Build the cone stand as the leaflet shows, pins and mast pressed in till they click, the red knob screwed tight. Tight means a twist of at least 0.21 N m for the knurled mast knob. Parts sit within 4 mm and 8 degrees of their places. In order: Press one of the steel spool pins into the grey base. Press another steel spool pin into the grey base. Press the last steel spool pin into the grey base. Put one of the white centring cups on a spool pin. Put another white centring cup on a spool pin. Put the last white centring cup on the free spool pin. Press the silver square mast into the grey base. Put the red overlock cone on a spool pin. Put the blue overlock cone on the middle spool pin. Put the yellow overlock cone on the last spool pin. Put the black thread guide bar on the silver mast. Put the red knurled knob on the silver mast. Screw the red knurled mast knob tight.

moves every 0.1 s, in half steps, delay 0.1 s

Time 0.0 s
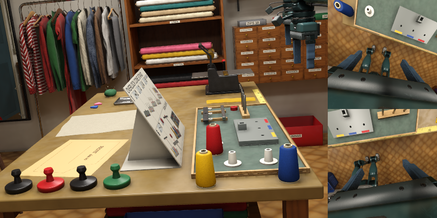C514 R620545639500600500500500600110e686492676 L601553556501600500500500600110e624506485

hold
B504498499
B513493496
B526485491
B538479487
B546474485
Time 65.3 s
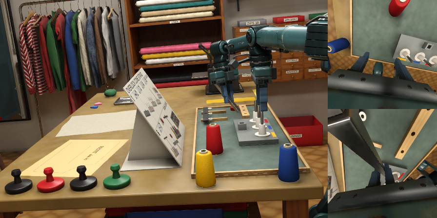C514 R556595642508599485588500548013e611540698 L567581549501600499510501600072e588526478

R505482444534456526500
R503482442530458530500
R501482440528458530500
R501480438526458532500
R501480436524456536500
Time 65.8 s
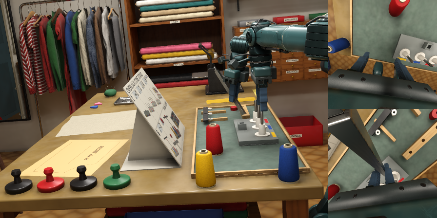C514 R557591626481597514561501579013e600532688 L567581549501600499510501600072e588526478

R501480436520456538500
R501480434516456538500
R501480432514458538500
R501480434510460538500
R501482448506468530500
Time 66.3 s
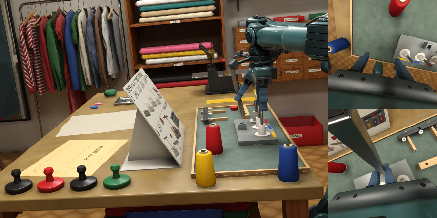C514 R558585608442580513524501597013e593527675 L567581549501600499510501600072e588526478

R502488466504478520500
R500494482502488510500
R500498494500496504500
hold
hold
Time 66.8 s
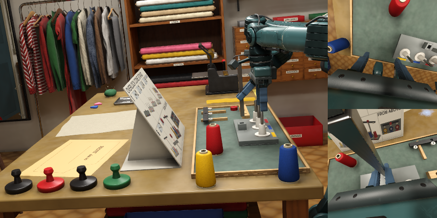C514 R558583601430571506510501600013e591526671 L567581549501600499510501600072e588526478

hold
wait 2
R498516502e498504496
R496532504500500502500e496514498
R496532502e496516498
R498524502
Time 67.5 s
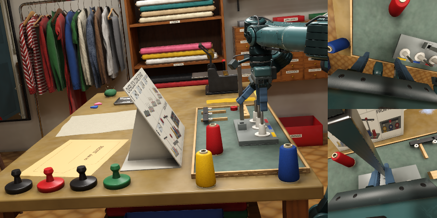C514 R557588602430571506510501599013e590527670 L567581549501600499510501600072e588526478

R500518500
R500516500
R500518500
R500518500
R502512500
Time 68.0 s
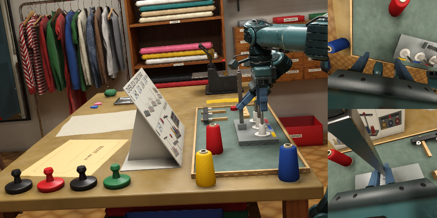C514 R557593602430571506510501599013e590530670 L567581549501600499510501600072e588526478

hold
hold
hold
R500512500
R500524500
R500528500
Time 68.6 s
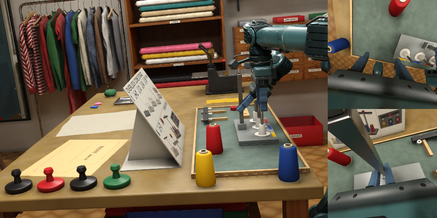C514 R557595602430571506510501599013e589532669 L567581549501600499510501600072e588526478

R502536500
R500538502
hold
hold
hold
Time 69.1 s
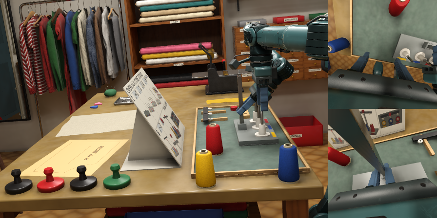C514 R557597602427569507510501599014e589534669 L568581549500600499510501600072e588526478

R502520500
R502512500
R502506500
R502500500
R502498500
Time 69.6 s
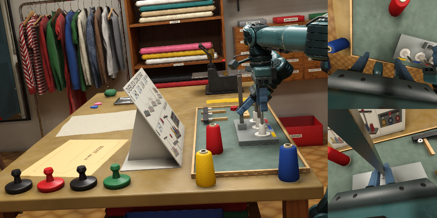C514 R557597602428569506510501599013e589533669 L567581549501600499510501600072e588526478

hold
hold
R502498500500500498517 L500500500
hold
hold
hold
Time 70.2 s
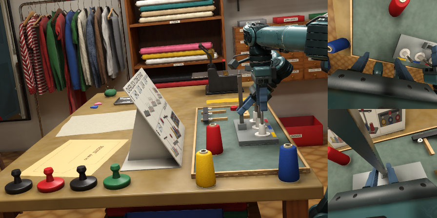C514 R557596602429570506510501599028e589533669 L567581549501600499510501600072e588526478

R506492498 L488502502500500502500
R522478498 L466506506500500506500
R536466498500504498500 L436510515502500512500
R544456497500510494500 L404514523502500520500
R550454503498518490512 L386514525502500524500
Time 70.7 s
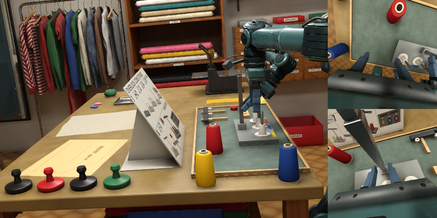C514 R562592602430571507511501599030e589531669 L560582551496600500510501600072e586527480

R550452513496528486500e500470488 L384514525504500524500e478504536
R536462534496534484500e510456502 L402512521504500522500
R511482558496536484500e522466534 L430508515502500516500
R491498584494540482500 L460504508500500510500
R481504604490548478500
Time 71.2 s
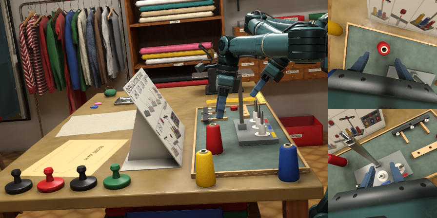C514 R572582609443580521536501593042e591522670 L533586556477597502509501600072e580528489

R475504612486552478500 L496500502
R469504610484552478500
R461504604482552480500
R453504601482554482500
R447504597480554484500
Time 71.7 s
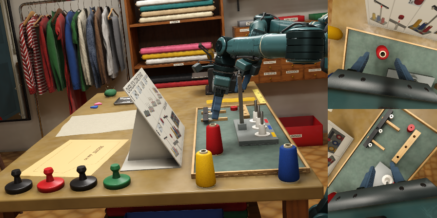C514 R564583638474592529575501566042e605526692 L531586556475597501509501600072e580529490

R439502589478552488500
R433502585476552492500
R429502583476552492500
R429500577478550494500
R433500569478546498500
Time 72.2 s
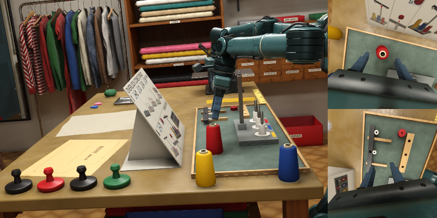C514 R546583662498599514598499521042e610531697 L531586556475597501509501600072e580529490

R445500557482538502500
R460500538488526502500
R476500520494514502500
hold
R498500500
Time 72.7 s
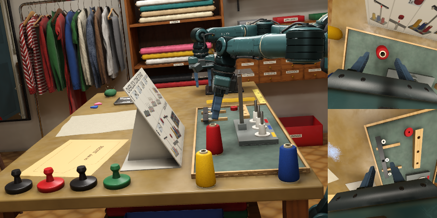C514 R533583675501600498600499491042e606533694 L531586556475597501509501600072e580529490

R500500500502500500500
hold
L498512500
L496536502
L492554502
